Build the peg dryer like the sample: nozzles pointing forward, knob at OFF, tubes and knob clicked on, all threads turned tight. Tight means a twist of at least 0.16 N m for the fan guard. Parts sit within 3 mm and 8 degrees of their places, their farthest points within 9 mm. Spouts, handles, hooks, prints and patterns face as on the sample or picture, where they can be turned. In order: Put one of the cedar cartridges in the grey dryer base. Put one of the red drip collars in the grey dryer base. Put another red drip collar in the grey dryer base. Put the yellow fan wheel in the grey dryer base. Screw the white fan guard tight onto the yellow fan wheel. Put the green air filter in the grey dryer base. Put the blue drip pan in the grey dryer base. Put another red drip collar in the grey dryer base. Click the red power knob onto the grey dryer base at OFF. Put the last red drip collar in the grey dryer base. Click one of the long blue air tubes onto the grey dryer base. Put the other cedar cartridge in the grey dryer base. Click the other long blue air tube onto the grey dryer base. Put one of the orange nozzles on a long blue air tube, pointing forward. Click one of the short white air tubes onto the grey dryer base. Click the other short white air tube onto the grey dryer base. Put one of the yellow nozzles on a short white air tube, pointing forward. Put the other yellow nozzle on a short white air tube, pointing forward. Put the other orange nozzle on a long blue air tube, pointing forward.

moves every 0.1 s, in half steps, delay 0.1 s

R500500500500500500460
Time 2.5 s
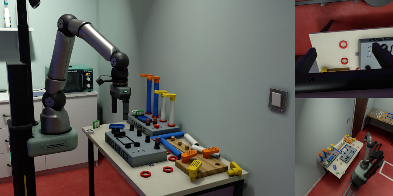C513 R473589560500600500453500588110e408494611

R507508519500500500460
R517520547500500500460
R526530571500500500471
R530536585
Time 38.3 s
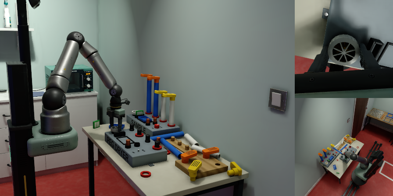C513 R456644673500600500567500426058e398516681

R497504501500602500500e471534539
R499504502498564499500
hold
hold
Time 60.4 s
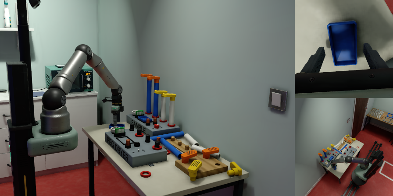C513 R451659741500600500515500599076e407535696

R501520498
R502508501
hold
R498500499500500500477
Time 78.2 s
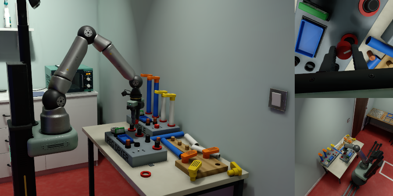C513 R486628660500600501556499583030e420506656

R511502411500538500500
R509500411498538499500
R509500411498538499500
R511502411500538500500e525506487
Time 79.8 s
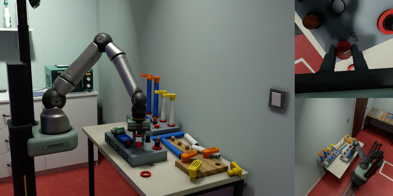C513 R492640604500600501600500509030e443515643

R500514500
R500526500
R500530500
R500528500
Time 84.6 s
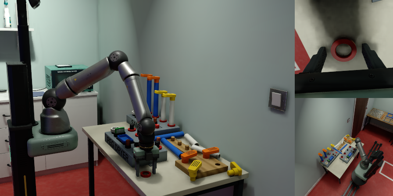C513 R502663571500600500594500534070e465536617

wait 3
R500500500500500500497
hold
R500500500500500500497
hold
R499496502
R499466502500498500500
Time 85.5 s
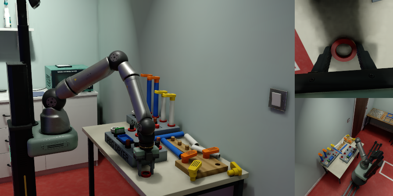C513 R502663571500600500594500534049e465536617

R500434506500496500500
R500418525500494500500
R501416544500492500500
R500426565500490500500
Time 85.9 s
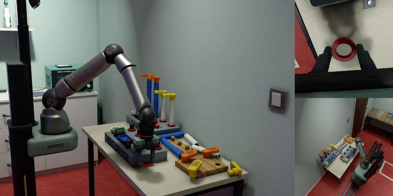C513 R502649575500600500593500537049e459528621

R502442580500490500500
R503458591499490502500
R504468595499490502500
R502476599500492500500e467482557
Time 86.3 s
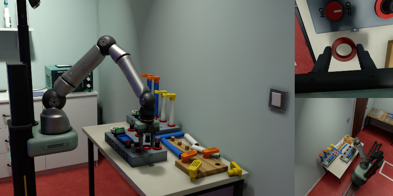C513 R502637593500600500590500544049e449518632

R502482601500492500500e468486555
R502484601502490501500e469490547
R502484599502490501500
R502486601500490500500
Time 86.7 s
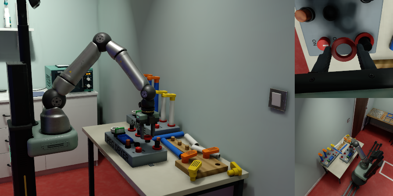C513 R503632615500600500586500551049e442515644

R504492602500492500500
R503508591500492500500
R502520574500492500500
R501516544
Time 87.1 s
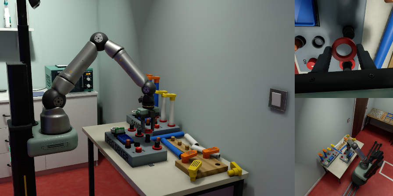C513 R503632636500600500583500556049e437515653

hold
hold
hold
R500528500502500501500
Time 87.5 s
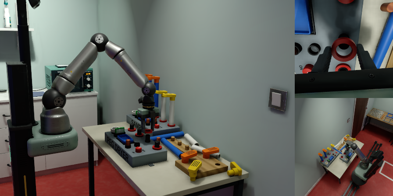C513 R503634639500600500582500557049e437516656

R500554500
R502554501
R500540500
R500532500
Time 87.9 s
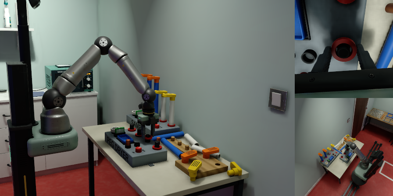C513 R503643640500600501582500557049e441520656

R500526500
R500516500
hold
hold
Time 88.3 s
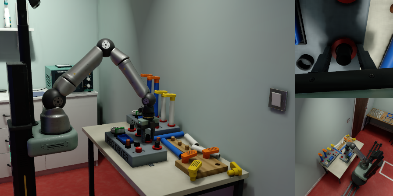C513 R503648639500600501582500557049e444523656

R500500500500500500512
hold
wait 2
R500494500
R502464501499502497500
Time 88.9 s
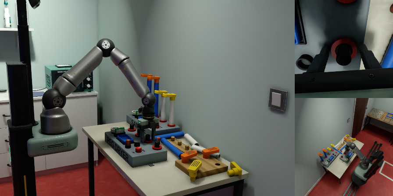C513 R503648639500600501582500557061e444523656

R508430500497504497500
R525412501494508498500
R546414502492510498493
R572436506492512498500
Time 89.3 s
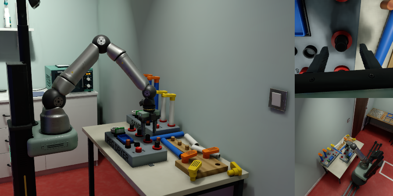C513 R506635640501600498584500554061e438518657

R592462508492512498500
R606488510492510498500e553562525
R604506510491510495500
R589538509492512493500
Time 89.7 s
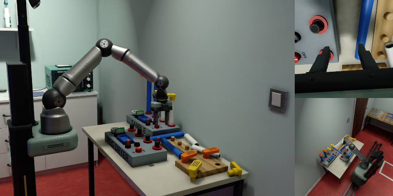C513 R525625641503600492588501547054e444525661

R567566506494512494500
R537582501493510496500
R514584496495508496500
R502554494497504495500
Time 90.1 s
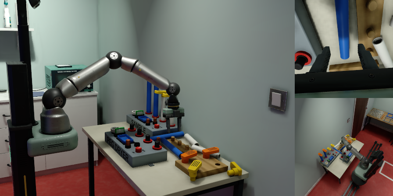C513 R539637642505599486592501539054e455541664

R499518496499502497500
hold
hold
R504532487
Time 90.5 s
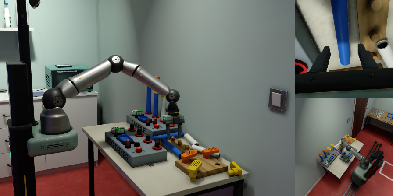C513 R540644642506599484593500537054e457545665

R506562475
R507574477500502500500
R504564487
R502548492
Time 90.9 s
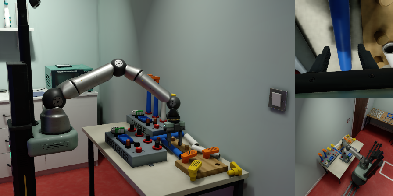C513 R541655638506599484593500536054e461551663

R502532494
R501516498
hold
hold
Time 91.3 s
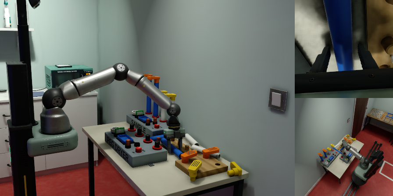C513 R541662637506599484593500536054e463556663

R500500500500500500468
hold
hold
hold
